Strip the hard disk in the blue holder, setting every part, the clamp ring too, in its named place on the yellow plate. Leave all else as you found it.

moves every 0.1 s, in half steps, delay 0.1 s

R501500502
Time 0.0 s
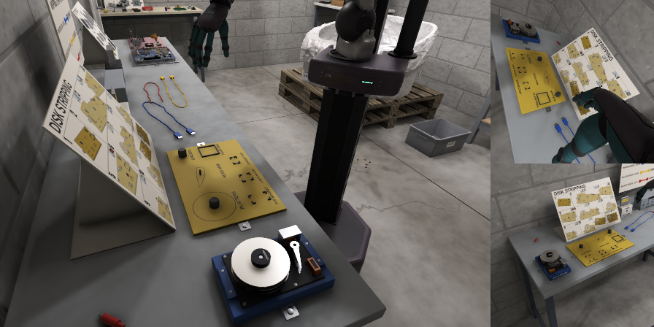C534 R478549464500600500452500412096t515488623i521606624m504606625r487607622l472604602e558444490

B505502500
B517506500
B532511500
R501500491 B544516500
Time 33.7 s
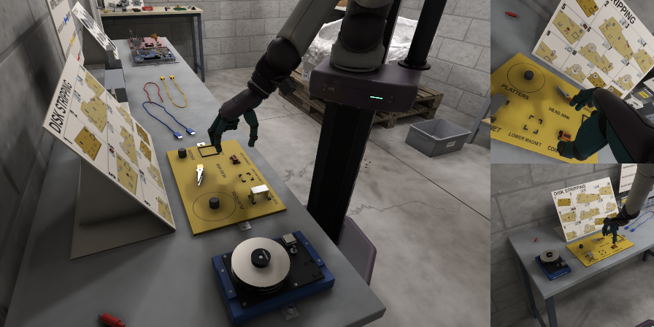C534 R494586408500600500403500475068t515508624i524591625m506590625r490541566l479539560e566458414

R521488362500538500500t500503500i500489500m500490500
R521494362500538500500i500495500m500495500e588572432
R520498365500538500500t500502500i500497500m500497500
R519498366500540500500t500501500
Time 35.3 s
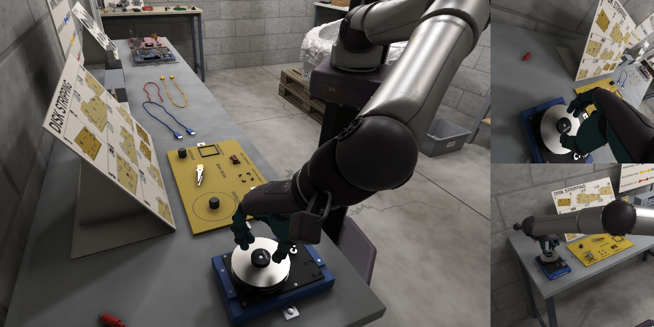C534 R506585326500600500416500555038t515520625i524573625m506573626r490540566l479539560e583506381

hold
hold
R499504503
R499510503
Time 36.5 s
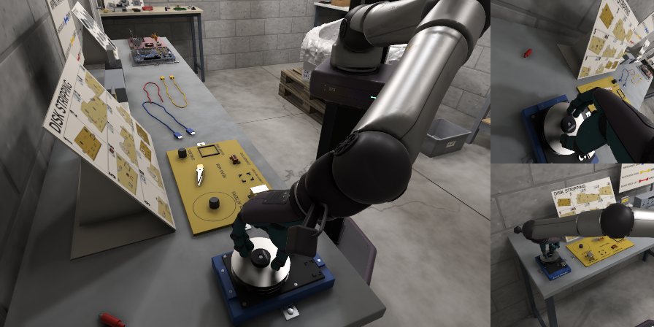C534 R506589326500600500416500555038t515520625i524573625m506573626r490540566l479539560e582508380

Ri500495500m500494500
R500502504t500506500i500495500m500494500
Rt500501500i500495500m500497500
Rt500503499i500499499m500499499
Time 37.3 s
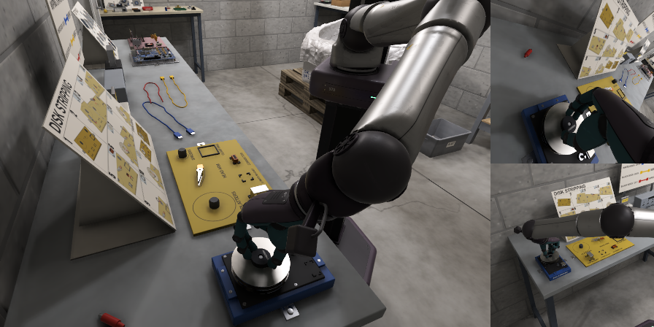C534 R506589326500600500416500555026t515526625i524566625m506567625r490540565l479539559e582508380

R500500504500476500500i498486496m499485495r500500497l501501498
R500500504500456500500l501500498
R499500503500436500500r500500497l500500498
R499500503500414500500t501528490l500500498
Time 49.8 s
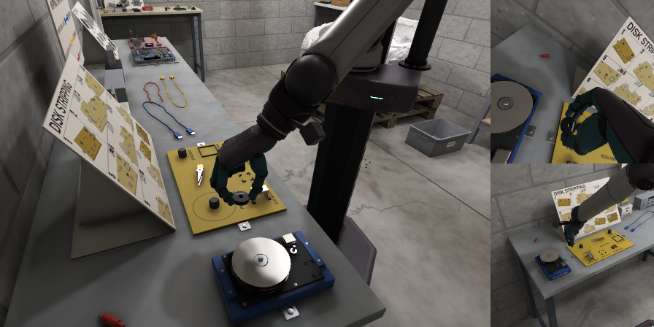C534 R496583358500600500401500484026t515523624i524564625m506564625r490543555l478541551e582474397

R458498636500526500500
R458500636500528500500
R458500636500528500500
R460504635502528499500
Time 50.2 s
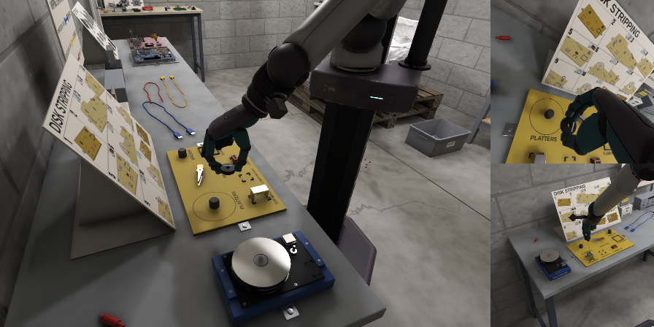C534 R490582378500600499400500498026t515523624i524564625m506564625r490543555l478541551e578469400

R458506636502526499500
R460512635500526500500
R459518633500526500500
R463530627500526500500
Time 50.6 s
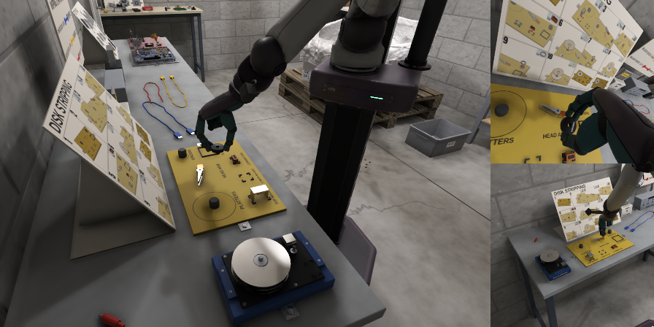C534 R482584404500600500401500517026t515523624i524564625m506564625r490543555l478541551e570467403

R465540615501524502500
R472550592501522502500
R482556569500520500500
R490554542500518500500
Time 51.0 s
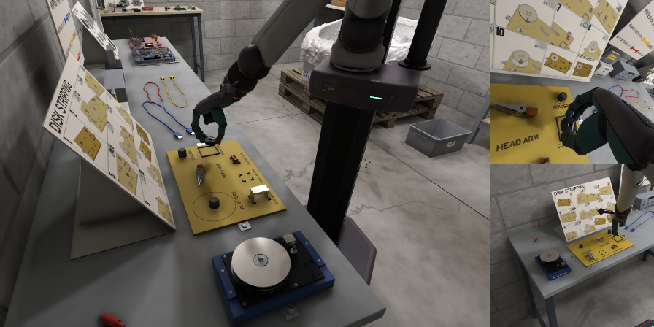C534 R476591423500600500405500531026t515523624i524564625m506564625r490543555l478541551e557469404

R495544524500516500500
R498528510
R500512504500506500500
Rt501509498i499498500m500496499
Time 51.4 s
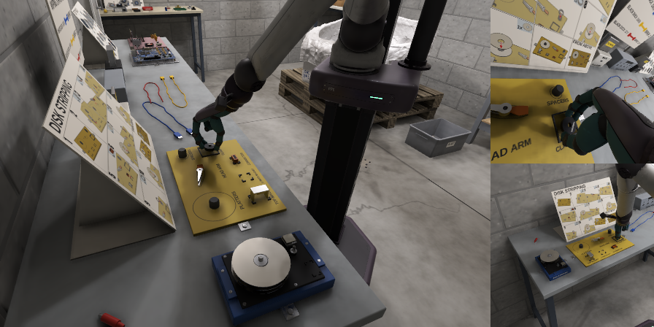C534 R475598427500600500408500539026t515523624i524564625m506564625r490543555l478541551e551476400

hold
hold
R499502503
R497506503
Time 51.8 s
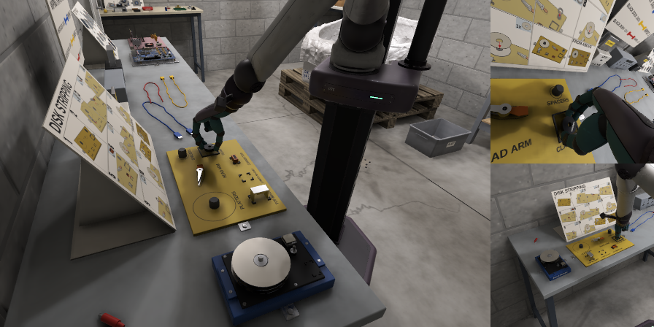C534 R475599427500600500408500540026t516524624i523565625m506565625r490543555l478541551e551477399

R497508503
R499508503
hold
R501502502
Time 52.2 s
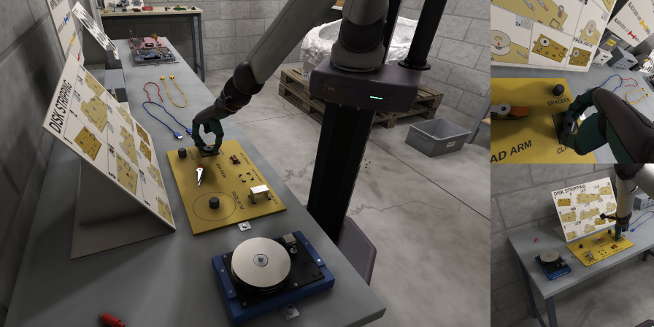C534 R474600427500600500408500540026t515524624i523565625m506565625r490543555l478541551e550478399

Rt500509498i500496499m499494498
Rt500510498i500495499
Rt500511497m500493497
Rt500509498i499496499m500495498
Rt500503500i500499500m500498500
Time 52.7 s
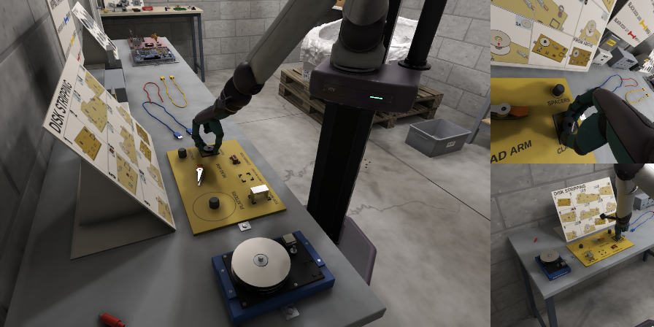C534 R474600427500600500408500540025t515524624i524564625m506565625r490543555l478541551e550478399

Rt500499500i500502500m500501500
Rt501497500i500504500m500504500
Rt501497500i500504500
hold
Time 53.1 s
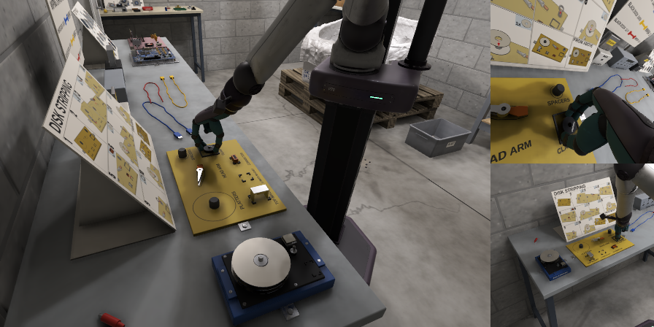C534 R474600427500600500408500540027t515523624i524565625m506566625r490543555l478541551e550478399

Rt501496501i500504501m500503501
Rt501496500
R500500500t501495500i500505500m500503501
R500486500m500504501
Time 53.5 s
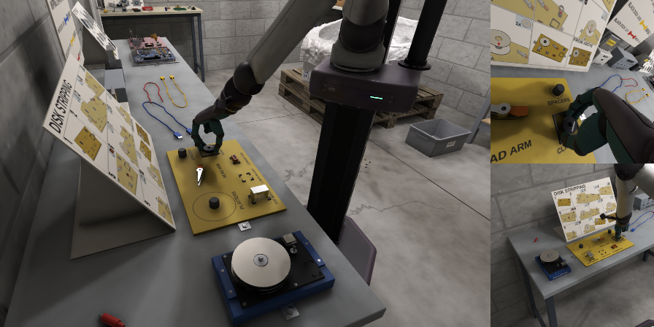C534 R474600427500600500408500540028t515523624i523566625m506567625r490543555l478541551e550478399

R501468497500498500500t501489501i501513500m500511501r500499501l500499501
R505442487500492500500t501477501i501525500m500522500r500499502l501497503
R510426472500488500500t500478500i500525500m500524499r500498506l500499504
R519426442500484500500t499487500i500515500m500516500r500499504l500499503
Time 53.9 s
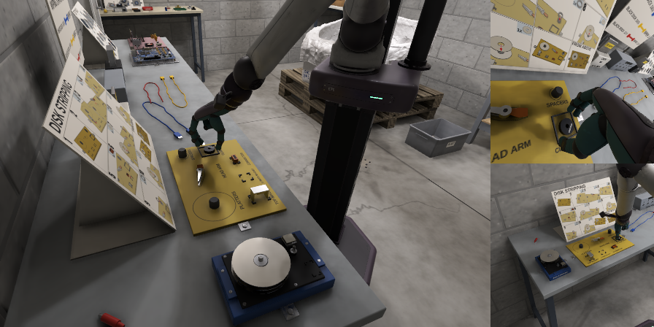C534 R474596426500600500408500538054t516511624i524581625m506579626r490542557l478540552e552475401

R528438414500480500500r500499507l500500505
R536458391500478500500m500501500
R538474381500478500500l501500504
R537486378500476500500r500500502
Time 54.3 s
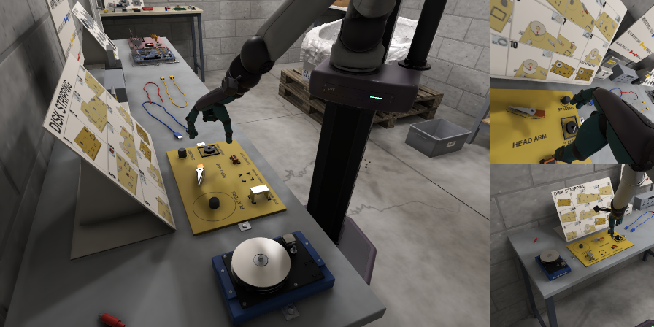C534 R479584413500600500404500527083t515498624i524596625m506595626r490541564l478539558e565468403

R538494377500476500500
R539498379500474500500
R539500379500474500500
R539500379497472499500
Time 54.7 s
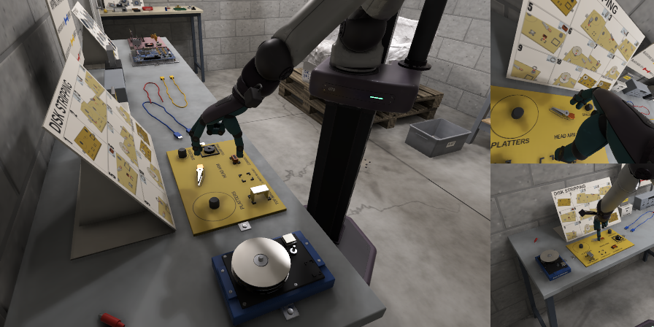C534 R485583391500600501401500513082t515498624i524596625m506595625r490541566l479539560e576470400

R539500379497472499500
R537498379498472501500
R538498377500472500500e514516487
R538498377500474500500
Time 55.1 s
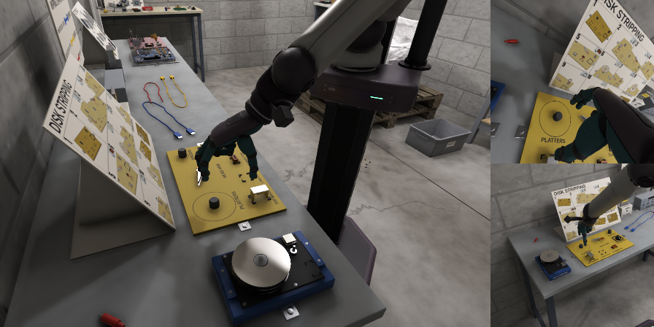C534 R492583370500600500400500496082t515498624i524596625m506595625r490541566l479539560e582473397

R537500379500474500500
R537500379500474500500
R538500381499476498500
R533502390497478499500
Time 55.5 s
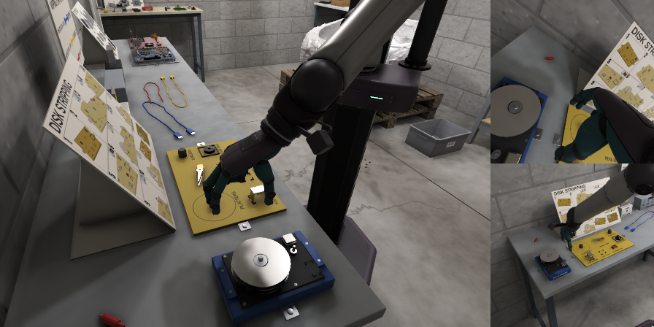C534 R499583348500600501402500480082t515498624i524596625m506595625r490541566l479539560e584476395

R531506404497480499500
R522512430498482501500
R516516452498482501500
R507512475
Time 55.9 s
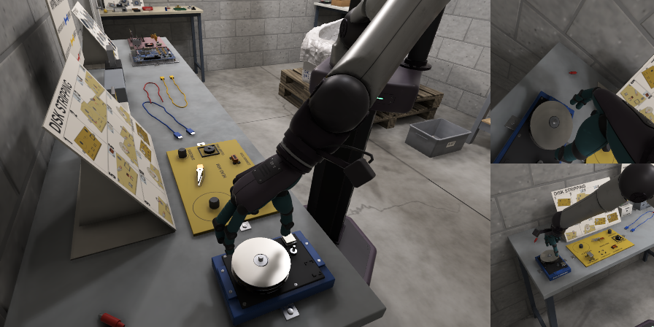C534 R505584331500600500405500469082t515498624i524596625m506595625r490541566l479539560e583481391

hold
hold
hold
hold
hold
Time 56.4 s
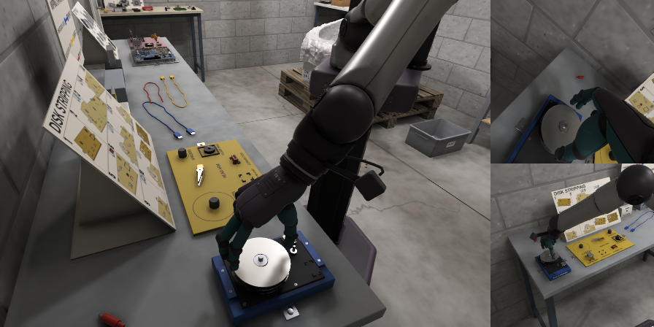C534 R506586326500600500407500463082t515498624i524596625m506595625r490541566l479539560e582483390

hold
R498496505
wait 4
R501504502
R501510502
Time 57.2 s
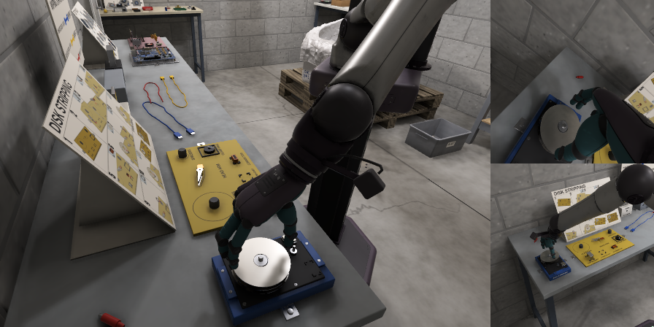C534 R506586326500600500407500463082t515498624i524596625m506595625r490541566l479539560e582482391

R501516502
R501518502
R499516503
R499512503
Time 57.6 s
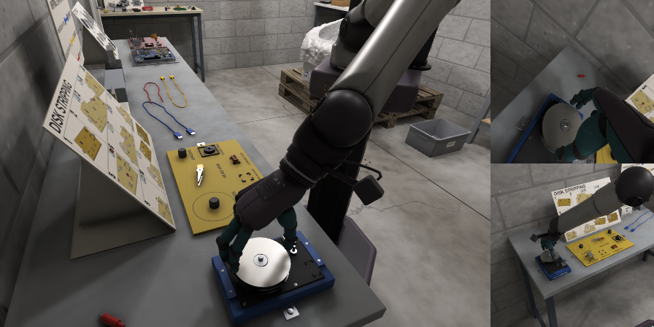C534 R506588326500600500407500463082t515498624i524596625m506595625r490541566l479539560e582484390

R499508503
hold
Rt501501500
hold
Ri500499500
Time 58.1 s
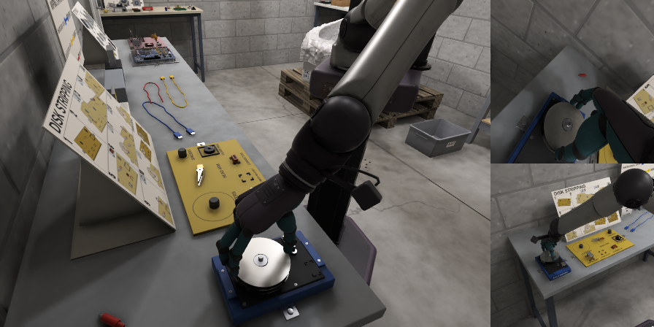C534 R506590326500600500407500463082t515498624i524595625m506595625r490541566l479539560e582485389

Rt501507500m500495500
Rt500506500
Rt500506500m500495500
Rt500506500m500495500
Rt500506500m500499500
Rt501510501i500495501m500495501r500500499l500500499
Rt501520500i499490501m500490500r500500497l500500497
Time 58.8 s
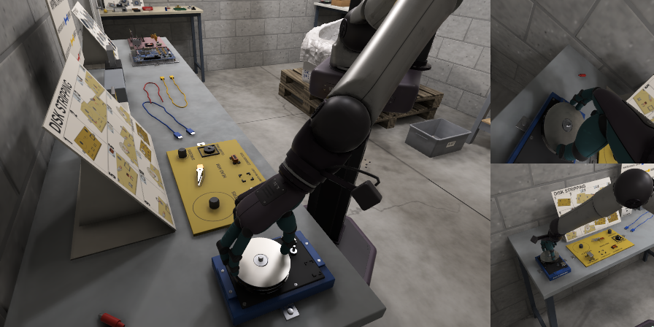C534 R506590326500600500407499463075t515503624i524595625m506592625r490541566l479539560e582485389

Rt502528498i499486501m500486499
Rr500500497l501500497
Rr500500497
Rr500500497l501501498
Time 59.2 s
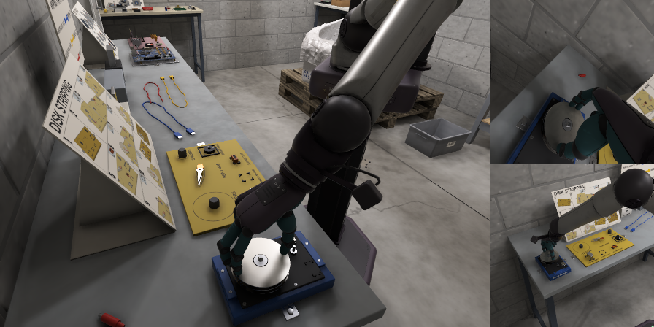C534 R506589326500600499407499463071t515505625i524590626m506592625r490541563l479539556e582485389

Rr500500497l500501498
hold
Rr500501497l500500498
hold
Rr499501498l500501498
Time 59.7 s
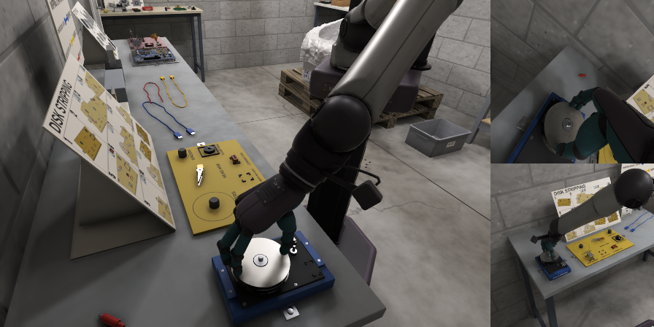C534 R506589326500600499407499463071t515505625i524590626m506593625r491541559l479540553e582485389

hold
Rr499501498
R499502503
R500492504
R499482507
R492470521
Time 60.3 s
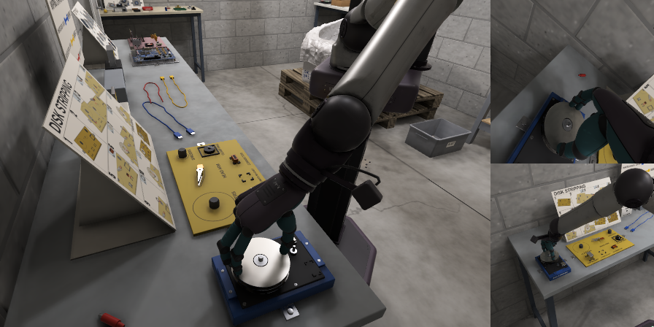C534 R506589326500600500407500463071t515505625i524590626m506593626r490542556l478541551e582485389

R482466538
R468472562
R457484582
R449492598
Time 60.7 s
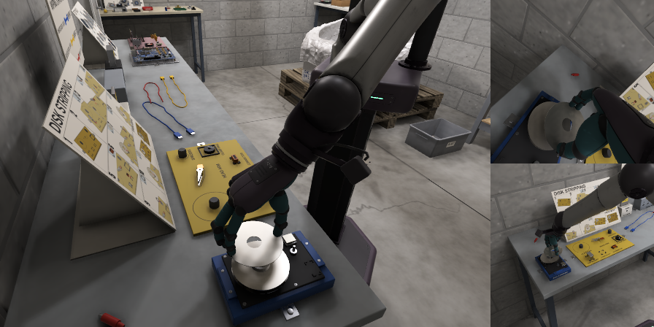C534 R503584333500600500407500463071t515505625i524590626m506593626r490542556l478541551e581479392

R444498609
R444502613
R442508614
R446518608
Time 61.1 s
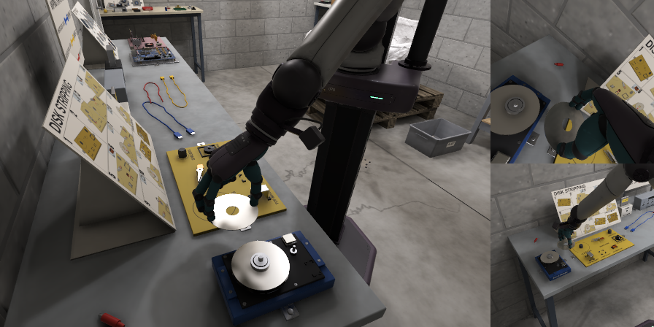C534 R493584352500600499407500463071t515505625i524590626m506593626r490542556l478541551e573472398

R449528600502500499500
R460538580
R471544558
R483544536
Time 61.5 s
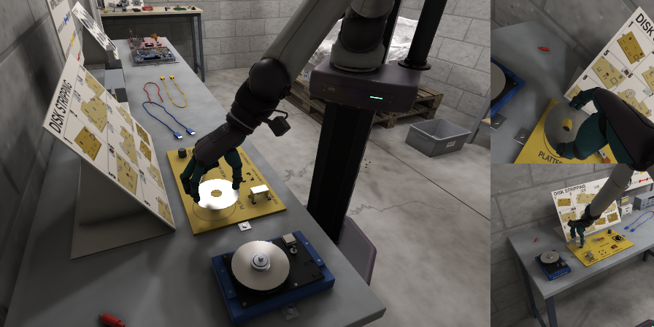C534 R485589368500600500407500463071t515505625i524590626m506593626r490542556l478541551e561469403

R492536521
R498522510
hold
R499502503
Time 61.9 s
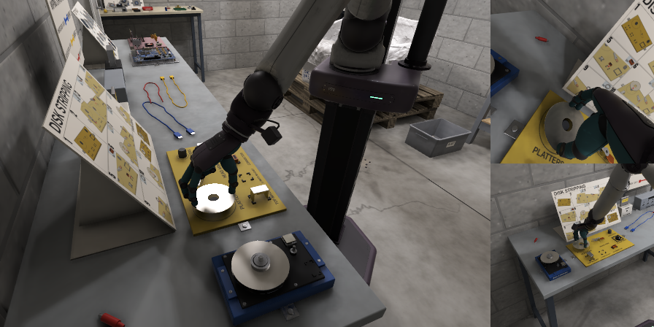C534 R483595371500600500407500463071t515505625i524590626m506593626r490542556l478541551e556472402

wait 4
R503498501
hold
hold
hold
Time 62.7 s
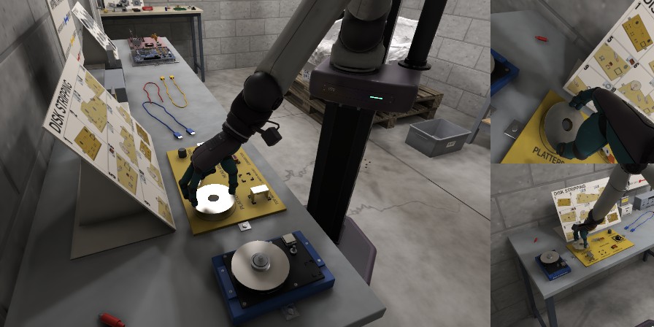C534 R483596371500600500407500463071t515505625i524590626m506593626r490542556l478541551e556472402

hold
R501502502
hold
R501504502
R501506502
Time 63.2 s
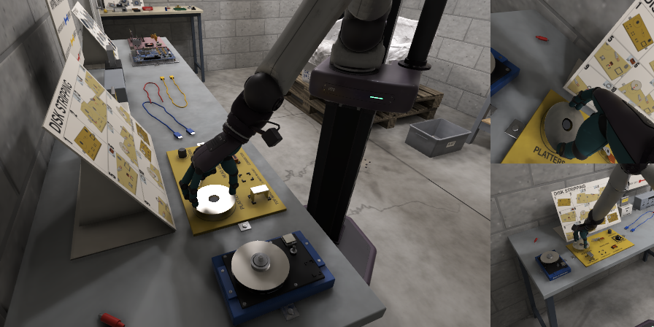C534 R483596371500600500407500463071t515505625i524590626m506593626r490542556l478541551e556472401

R501508502
R501508502
R500508500
R501510502
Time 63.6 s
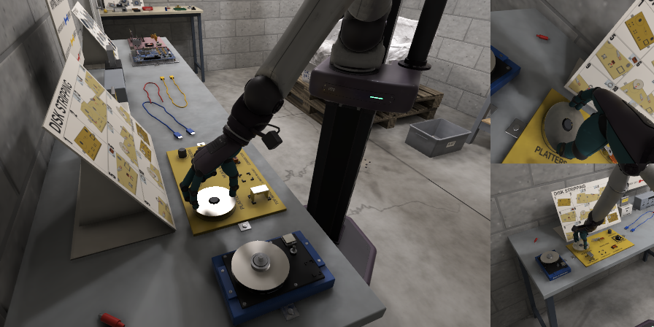C534 R483597371500600500407500463071t515505625i524590626m506593626r490542556l478541551e555473401

R501512502
R499512503
R499512503
R499510503
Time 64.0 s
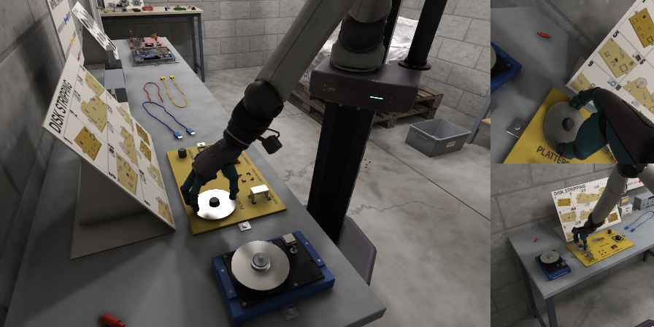C534 R483600371500600500407500463071t515505625i524590626m506593626r490542556l478541551e555475400

hold
R501502502
R501498502
hold
hold
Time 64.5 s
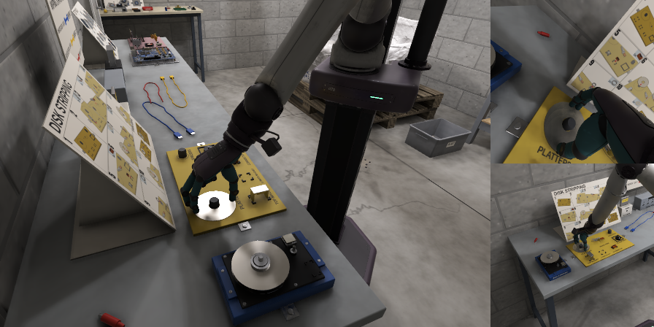C534 R483601371500600500407500463071t515505625i524590626m506593626r490542556l478541551e555476399

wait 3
Rt501525498i499491500m500490499r500501500l500501499
Rt501517500i498497501m499478495
Rt501503502i498506501m499461481r500499502l500500501
Rt501493501i496513499m499452462r500498506l501498503
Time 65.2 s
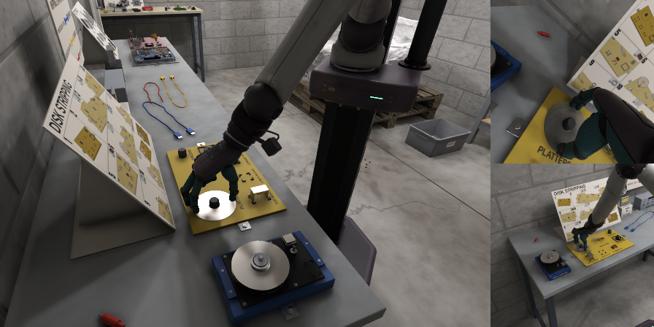C534 R483601371500600500407500463071t514505625i523590626m506592625r490543556l478542551e555476399

Rt500489499i495516497m500453455r500498508l501497505
Rt500485497i497512497m501481467l501498507
R501500502i496504498r500500504
Rm501499494
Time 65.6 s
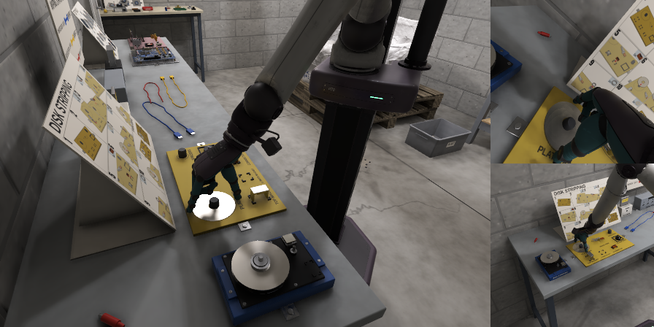C534 R483600371500600500407500463065t515493625i518603625m505544582r490540564l479539556e555476399

Rm500500495
Rr500500501
R501486502
R500470500t500506501i500495501
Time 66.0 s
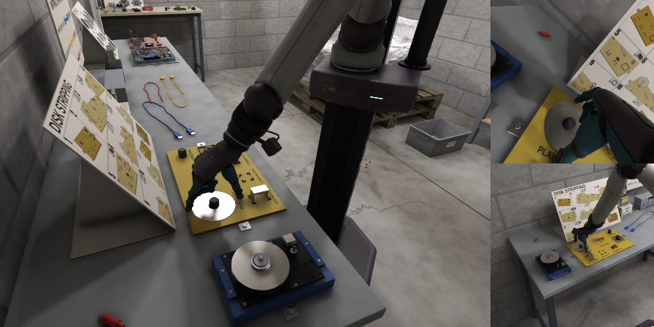C534 R483601371500600500407500463072t515488623i515605624m506544575r490540566l479539559e555476399

R508448488t500516501i500482497
R516436471t500515499
R532438443t500512494i500485487
R544450416t500511487i501488485
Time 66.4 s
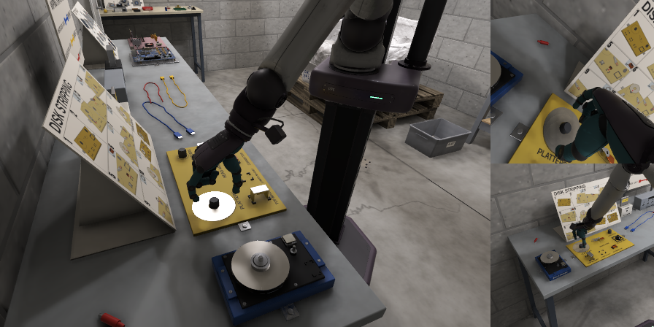C534 R484593369500600500407500463049t516502624i515589622m506544575r490540566l479539559e558471402

R553470396t500511485i501491489
R557484389i500497496
R557496389t500505494i500498499
R557498389t499500500i500498499
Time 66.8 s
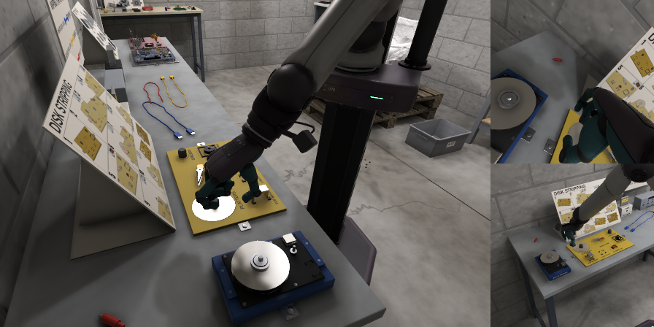C534 R494587350500600500407500463029t516516608i516576608m506544575r490540566l479539559e571473398

R553502396t500505499i501493498m500500498r500500498l500500499
R547506408t501501499i500500501m500500499r500499500l500500501
R537512430t501501499i500502501l500500501
R525516452m500500501r500500501
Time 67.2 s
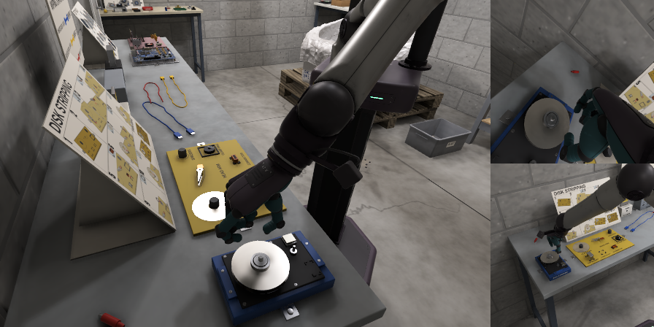C534 R503588332500600501407500463024t516519607i517573607m506544573r490540566l479539559e580481391

R513514475
hold
hold
R501498502
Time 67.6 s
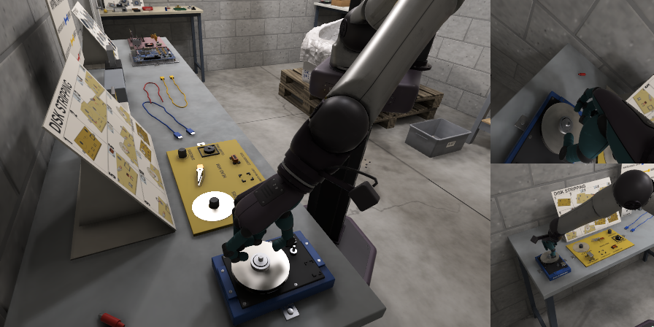C534 R506590327500600500407500463026t516518607i517575608m506544574r490540566l479539560e582486389

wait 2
R499504503
R499514503
R499524503
R499528503
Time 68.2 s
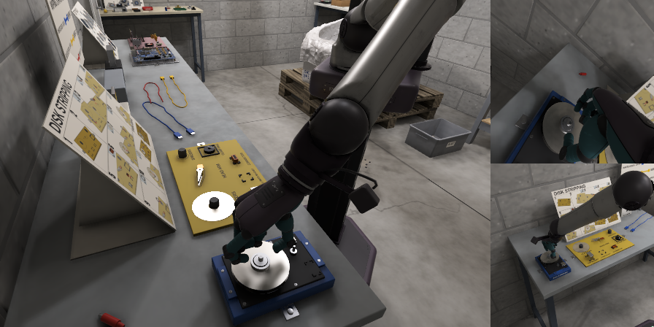C534 R506591327500600500407500463026t516518607i517575608m506544574r490540566l479539560e582486388

R499526503
R499520503
hold
R499504503
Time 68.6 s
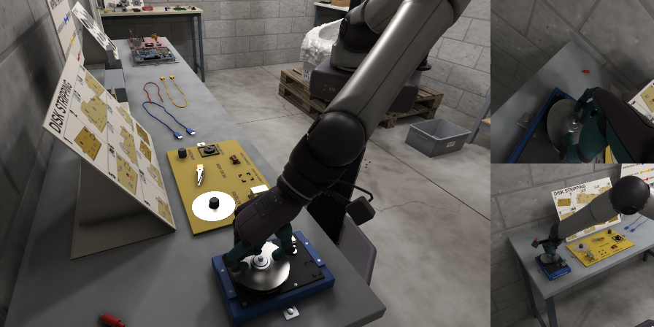C534 R506596326500600500407500463026t516518607i517575607m506544574r490540566l479539560e582489387

hold
Rt500505500i500495501
hold
Ri500495500
Rt501502500i501495500
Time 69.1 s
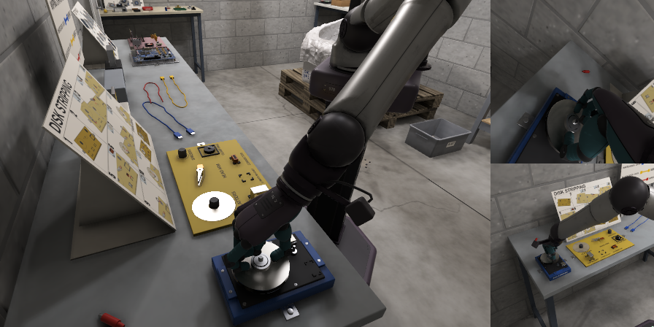C534 R506596326500600500407500463021t516522606i517571608m506544574r490540566l479539560e582490387

Ri501495500
Rt501503500i501496501
Rt500499500i499500500
Rt500502499i500498499m500500498r500500498l500500498
